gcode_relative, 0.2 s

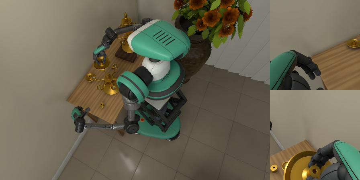R 388 163 1089, -22 25 -94, 71 70 2, 16, tips 15 30 124, 24 60 125, 5 63 125, -10 43 56, -22 41 51. L 301 487 917, 20 -38 -90, -98 -16 -15, 24, tips 14 -27 124, 24 -66 125, 7 -66 125, -10 -40 66, -22 -40 60. Base. Camera -317 461 2022, 36 -28 -89, -74 -67 -9

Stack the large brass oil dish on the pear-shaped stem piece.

T1 G91 G1 X-0.2 Y0.7 Z-7.3 A0.0 B0.0 C0.0 S1.1
T2 G91 G1 X0.0 Y0.0 Z0.0 A0.0 B0.0 C0.0 S24.1
